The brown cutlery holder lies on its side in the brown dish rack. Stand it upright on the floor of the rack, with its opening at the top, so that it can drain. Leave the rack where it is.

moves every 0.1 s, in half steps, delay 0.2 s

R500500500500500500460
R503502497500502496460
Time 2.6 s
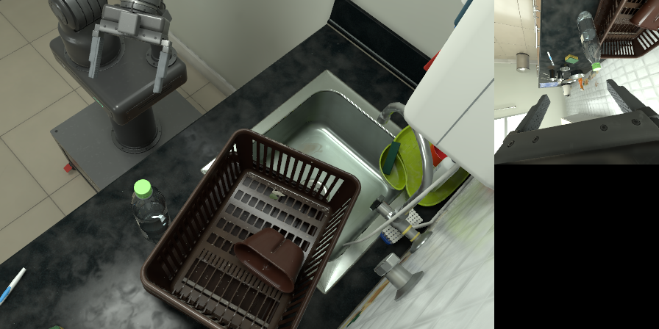C562 R454670379482560422598503480110e392609489

R509506492502504488460
R519516483504510479500
R532526473506518465500
R543534464509524455460
R550538461511526450460
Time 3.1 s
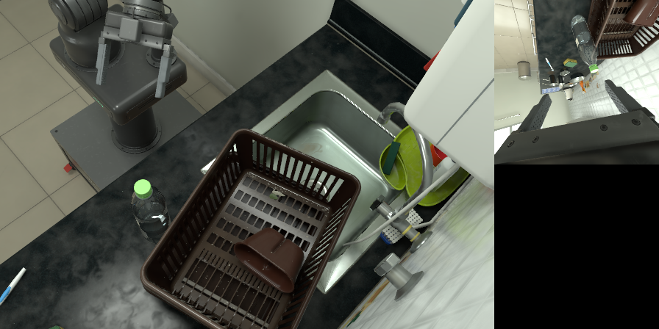C562 R457673376485564424596492474099e394609487

R552540460514530446462
R552540460516532447500
R554540459517532449500
R554540459518532451500
R554540459520534452500
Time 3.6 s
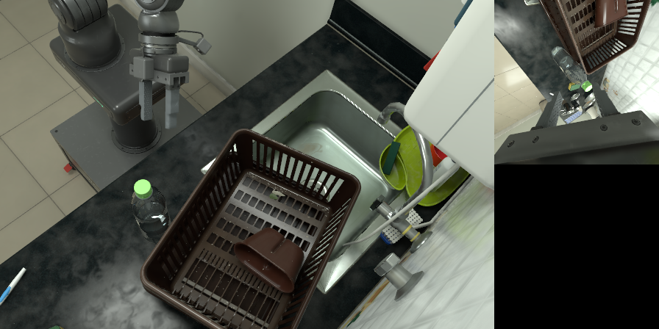C562 R470683365499576435571455446054e405608475

R554540459522536451500
R554540459523536453500
R554538459524536455500
R556540458527536456500
R555540456529536457500
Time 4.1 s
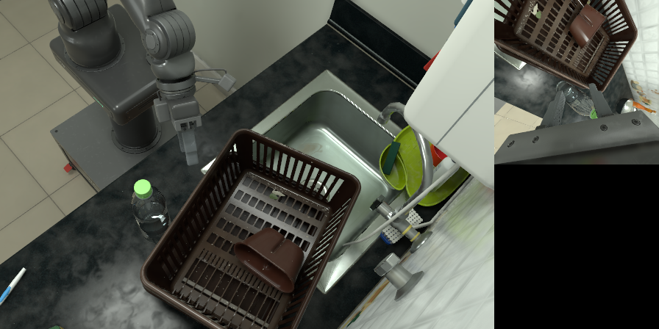C562 R485694354516585449525447419048e417610460

R554542454530536459500
R554542454533536460500e535530430
R552542453535534461500
R550542450536534462500
R546544445539534465500
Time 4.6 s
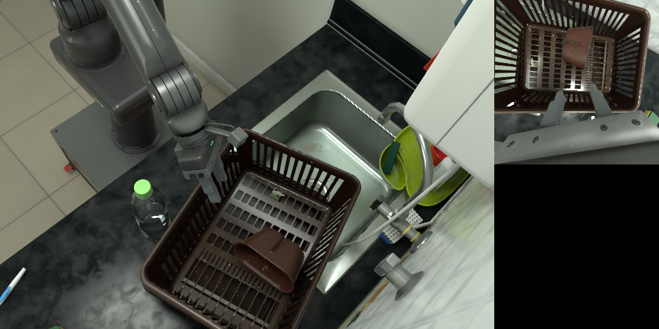C562 R500706342535587466477472407048e427616442

R544544446540534467500
R537540449537530471500
R528534455533524475500
R518526466525516483500
R509514481515510489500
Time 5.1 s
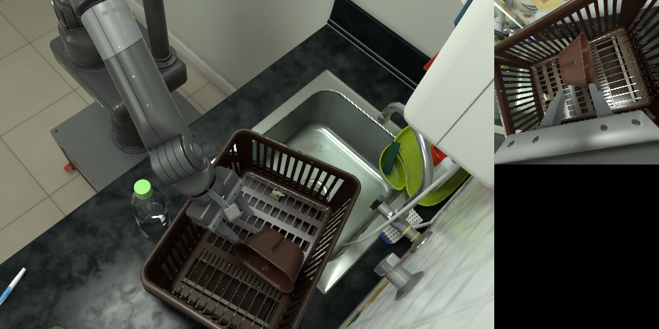C562 R511717328552583483447516416048e433629420

R506506493507504495500
hold
R499500498
hold
hold
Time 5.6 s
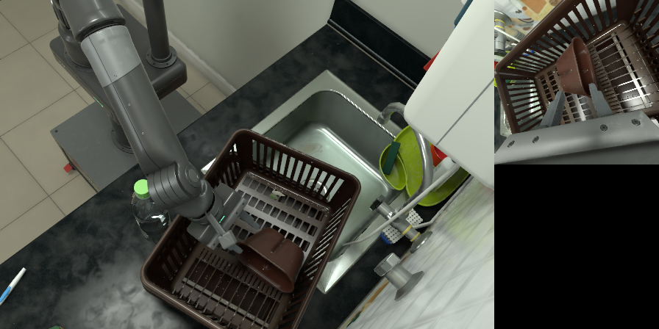C562 R514720324557581488444528422048e433636412

R504502498
R511506495
R521518493501500497500
R531530491
R534536492
R534536498
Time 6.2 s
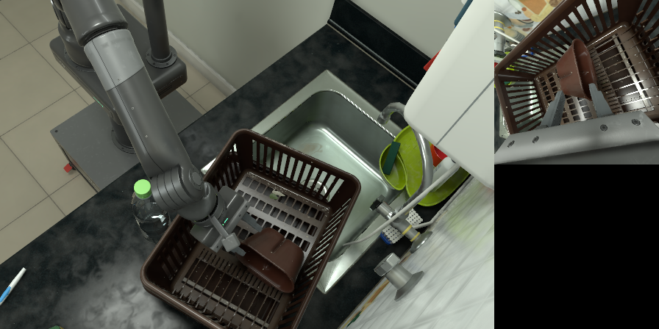C562 R516722323558581488444528422048e434637410

R531532502
R528524503
R522518506498502501500e521508504
R518510507496502502500
R514504511489502509500
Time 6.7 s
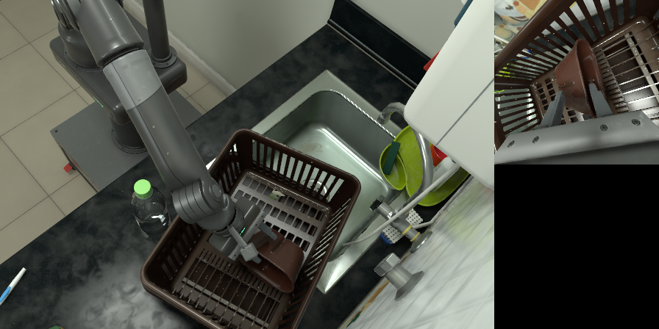C562 R524731322558581488444529422048e439644406

R510496513479502518500
R512494517472502521500
R510494518470504522500
R509494516471504524500
R511496515473504523500
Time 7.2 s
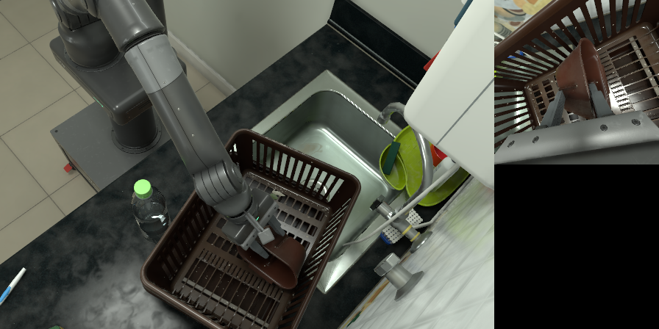C562 R528732325549584476441512420048e447640414

R509496511477502517500
R508498508485502511500
R502498504492502506500
R502500504
hold
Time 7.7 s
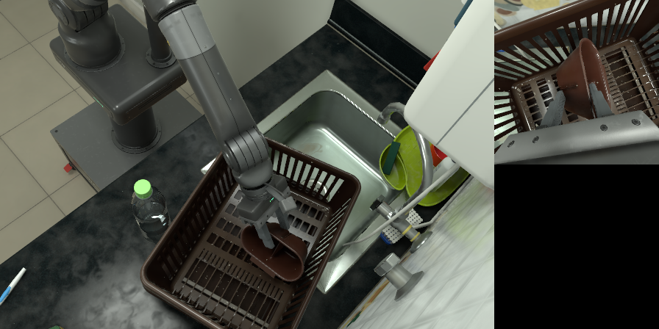C562 R530731328534583456439484423048e459638428

hold
R500500500500500500460
R500498500500500500460
R500498500500500500460
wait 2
R500500500500500500460
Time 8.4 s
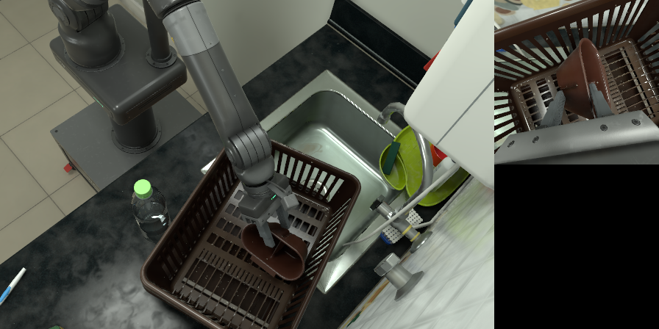C562 R531731329533583455439483423047e460638429

R500500500500500500490
R500500500500500500490
R500500500500500500484
hold
hold
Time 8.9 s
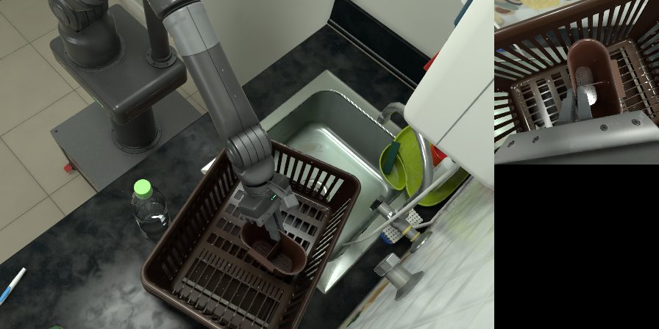C562 R531731329533583455439483423004e460638429

hold
hold
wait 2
R496496502502500499500
R494496502503500497500
R494500502
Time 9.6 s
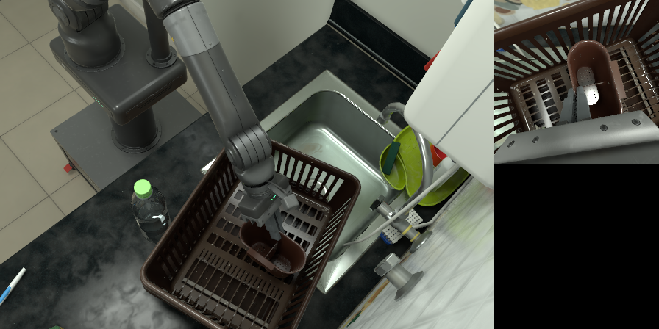C562 R531731329533583455439483423004e460638429

R496504502
hold
hold
R500500500500500500526
hold
hold
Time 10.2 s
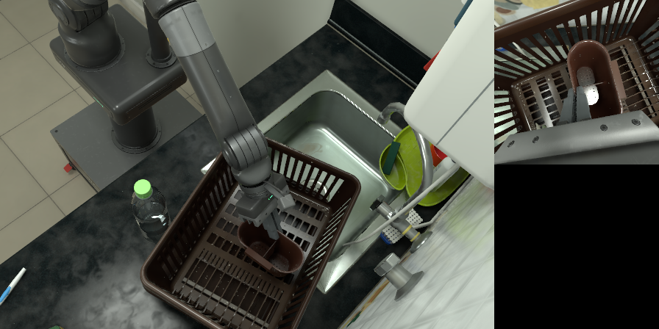C562 R530731329534583456438485423004e458637428

hold
hold
hold
hold
R497492503
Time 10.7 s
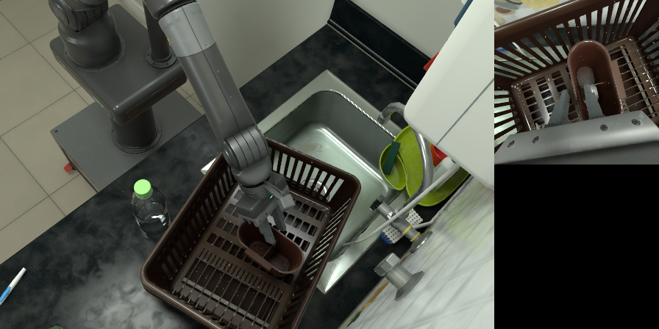C562 R530731329534583456438485423030e458637428

R493482509
R486462517
R480444524
R474426531
R473414534
R475410533e464460548
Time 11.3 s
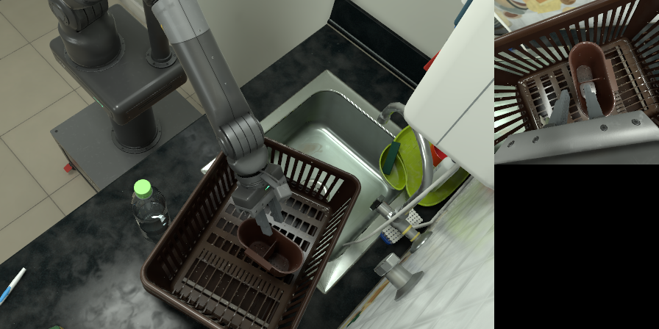C562 R527723332534583456438485423030e455632433

R478414529e469466544
R484434522e474476531
R488458512e483486516
R496482506e494494507
hold
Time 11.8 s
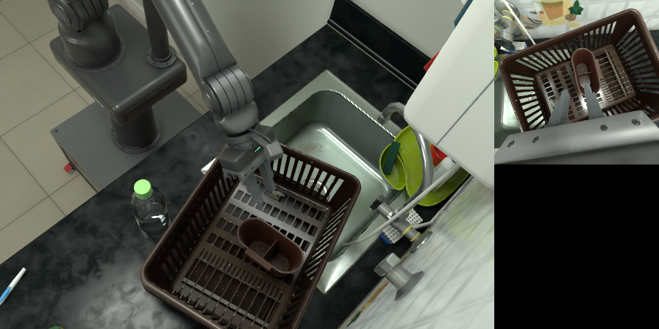C562 R521702340534583456438485423030e445622444

R500500500
hold
hold
hold
hold
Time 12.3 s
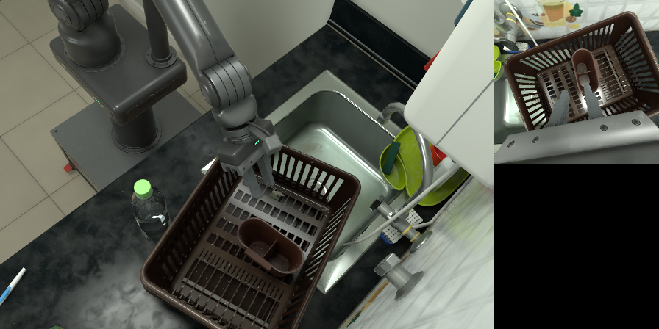C562 R520699341534583456438485423030e444621445

hold
hold
hold
hold
hold
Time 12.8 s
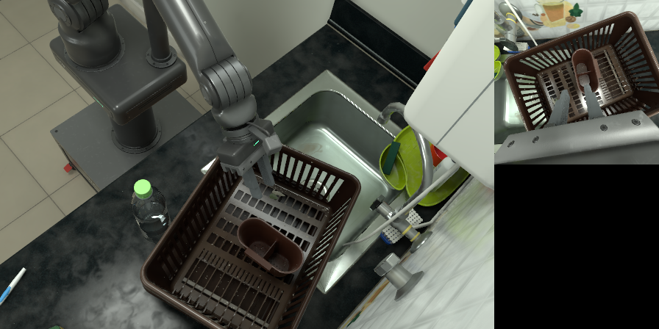C562 R520699341534583456438485423030e444621445

done
